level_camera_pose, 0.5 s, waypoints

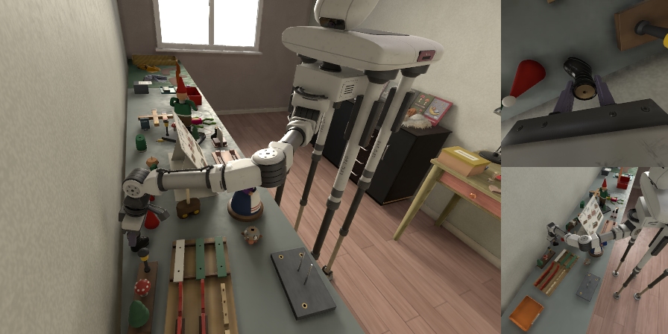R -312 660 540, -19 98 -2, 9 0 -100, 37. Base. Camera 716, 5 55 83, 100 -9 0
R422665385481598498509500400037 B500500500

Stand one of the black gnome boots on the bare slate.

R430648384481598498510500401034
